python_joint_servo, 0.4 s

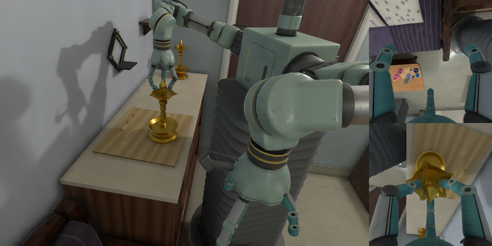R joints 110 45 -98 124 -108 106 -92, 396 -186 255, 0 0 -100, 72 -69 0, 45, tips 0 -30 146, 27 15 147, -26 15 146. L joints -13 111 12 116 -101 95 -89, 358 446 253, 0 0 -100, 0 -100 0, 142, tips 0 82 147, 71 -41 147, -71 -41 147. Torso joints 441. Base. Camera 557 666 624, -25 -81 -53, -96 27 5
right.servo_j([1.921, 0.780, -1.715, 2.162, -1.892, 1.844, -1.603])
right.gripper.move(0.045)
right.move_thumb(0.000, -0.030, 0.146)
right.move_index(0.027, 0.015, 0.147)
right.move_middle(-0.026, 0.015, 0.146)
left.servo_j([-0.231, 1.940, 0.211, 2.032, -1.758, 1.653, -1.554])
left.gripper.move(0.142)
left.move_thumb(0.000, 0.082, 0.147)
left.move_index(0.071, -0.041, 0.147)
left.move_middle(-0.071, -0.041, 0.147)
torso.move(0.441)
base.move(0.000, 0.000, 0.000)

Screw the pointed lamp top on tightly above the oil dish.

right.servo_j([1.982, 0.775, -1.792, 2.163, -1.839, 1.768, -2.556])
right.gripper.move(0.022)
right.move_thumb(0.000, -0.019, 0.146)
right.move_index(0.016, 0.009, 0.147)
right.move_middle(-0.016, 0.009, 0.146)
